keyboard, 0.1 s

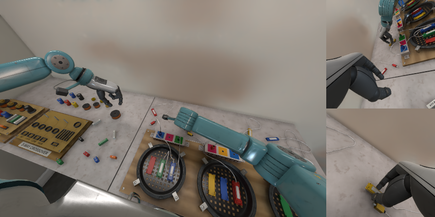R 126 501 322, 0 100 0, 56 0 83, 3, tips 15 34 124, 16 61 125, 7 43 69. L -220 354 350, 0 100 0, -97 0 -25, 14, tips 15 -26 124, 15 -67 126, 6 -44 74. Base. Head 16 48. Camera 523, 0 74 67, 100 0 0

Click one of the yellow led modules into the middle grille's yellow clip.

R> d1 r13 q4 j1 x3 middle 0 0 -3 L> x1
